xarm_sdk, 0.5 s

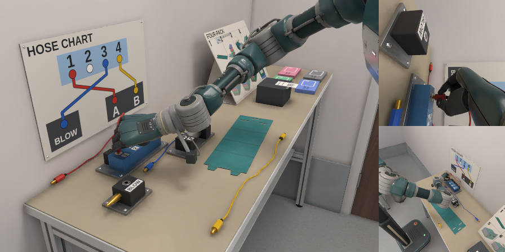R 625 -66 67, 71 -33 -62, 57 79 24, 1, tips 11 37 124, 16 59 126, 7 46 62, -10 43 56, -22 42 51. Base. Camera 231 612 488, 26 -87 -43, -96 -29 0
arm.set_servo_cartesian([625.1, -65.9, 67.0, 159.3, 48.1, 128.4])
arm.set_gripper_position(5)
arm.move_thumb(10.7, 36.6, 123.9)
arm.move_index(15.6, 58.8, 126.0)
arm.move_middle(6.5, 45.6, 62.3)
arm.move_ring(-10.0, 43.4, 55.9)
arm.move_little(-22.0, 41.8, 50.5)
base.move(0.0, 0.0, 0.0)

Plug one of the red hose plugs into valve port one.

arm.set_servo_cartesian([625.4, -67.0, 65.7, 159.5, 48.2, 128.4])
arm.set_gripper_position(78)
arm.move_thumb(10.8, 28.9, 124.0)
arm.move_index(14.6, 65.3, 125.4)
arm.move_middle(6.5, 45.7, 64.3)
arm.move_ring(-10.0, 42.4, 56.9)
arm.move_little(-22.0, 40.8, 51.5)
base.move(0.0, 0.1, 0.0)
